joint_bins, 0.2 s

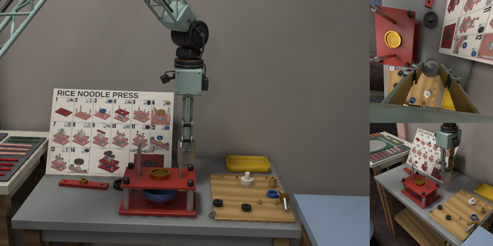R joints -22 38 94 0 47 46, 788 307 913, 1 0 -100, 41 91 1, 56. Torso joints 26. Camera 194 -965 1406, 40 87 -30, 91 -41 3

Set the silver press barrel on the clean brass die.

130 115 141 128 127 126 67 128
